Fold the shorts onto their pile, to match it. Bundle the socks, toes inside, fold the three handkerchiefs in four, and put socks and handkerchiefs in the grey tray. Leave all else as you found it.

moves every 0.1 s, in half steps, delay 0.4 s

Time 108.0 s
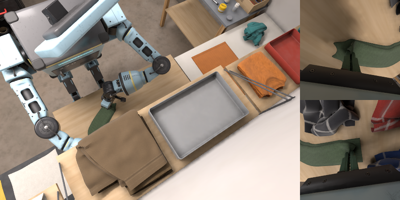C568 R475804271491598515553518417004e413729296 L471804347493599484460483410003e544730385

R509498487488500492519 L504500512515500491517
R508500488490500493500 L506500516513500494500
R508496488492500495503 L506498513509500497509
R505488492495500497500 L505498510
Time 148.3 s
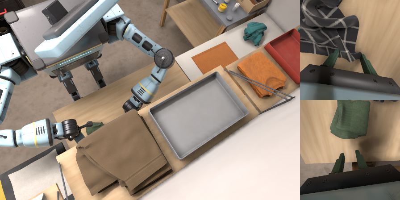C568 R436787297500600501567500426033e364710282 L506806331501600499453501588072e545710383

L494506513
L495506511
L497506508
hold
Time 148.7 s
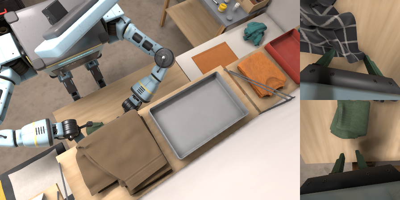C568 R436787298500600501567500426033e364710282 L505806333500600499453501588094e546710384

hold
L501498503500500500496
L499490504500500500490
L495484508498502499490
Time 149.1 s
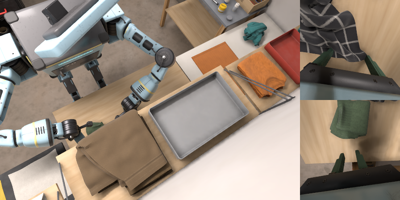C568 R436787298500600501567500426033e364710282 L504806335500600499453501588097e546710384

L490486515498506499490e502482504
L486492525498506499478
L485498531500506500471
L484500532500506500500
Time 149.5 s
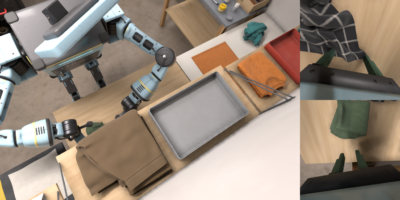C568 R436787297500600501567500426033e364710282 L504805336500600499453501588083e547709385

L482500531500506500483
L485508526500506500500
L491516518500506500496
L496518509
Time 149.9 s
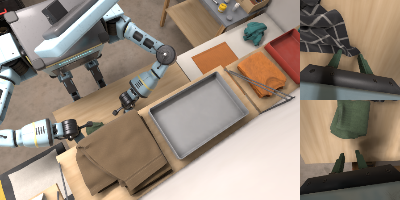C568 R436787297500600501567500426033e364710282 L501804341501600498457502590048e547707386

L498518503500502500500
hold
hold
hold
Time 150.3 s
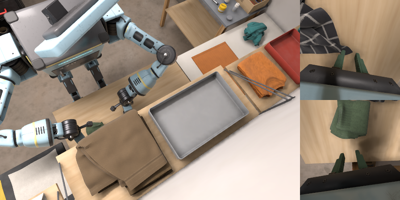C568 R436787298500600501567500426033e364710282 L498806346501600498462502592030e548708387

L502508497502500501493
L502508494502500501485
L502508494
L503508495503500499492
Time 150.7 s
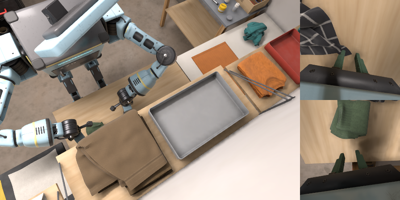C568 R436787298500600501567500426033e364710282 L498807346501600497462503592030e548709387

L504508493
L503508495502500501495
L504508493502500501500
L503508495
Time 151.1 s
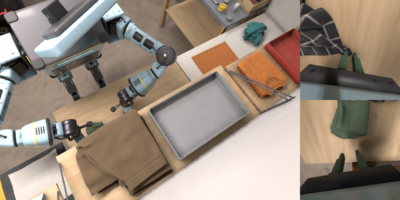C568 R436787298500600501567500426033e364710282 L498807345501600497462503592009e548709387

hold
hold
hold
hold
